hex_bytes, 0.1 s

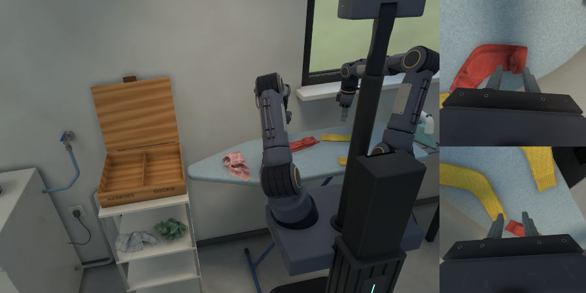R 531 694 1303, 0 100 0, -46 0 -89, 36. L 230 784 1344, -5 100 2, -89 -5 45, 40. Base. Camera 1745, -4 53 85, 100 7 0

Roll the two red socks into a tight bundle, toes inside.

7F78037FF800800800ABC80080D7FD80B8047F4A36800800800
